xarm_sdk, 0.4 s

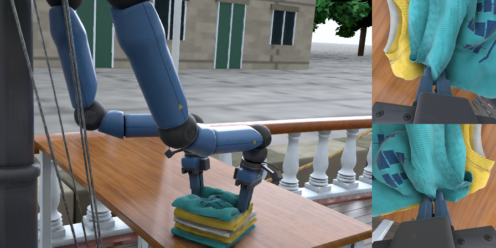R 535 -113 101, -6 11 -99, 89 47 0, 8. L 463 35 104, 7 -14 -99, -89 -46 0, 10. Base. Camera -339 -1130 612, 53 83 -20, 85 -53 6
right.set_servo_cartesian([534.9, -112.9, 101.4, -180.0, -7.3, 117.7])
right.set_gripper_position(72)
left.set_servo_cartesian([462.9, 35.0, 104.0, 179.9, -9.0, -62.4])
left.set_gripper_position(94)
base.move(0.0, 0.0, 0.0)

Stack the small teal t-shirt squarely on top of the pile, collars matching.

right.set_servo_cartesian([536.4, -112.7, 99.5, -179.9, -7.3, 117.7])
right.set_gripper_position(187)
left.set_servo_cartesian([463.7, 35.6, 101.2, 179.8, -8.9, -62.4])
left.set_gripper_position(223)
base.move(0.1, 0.1, 0.0)
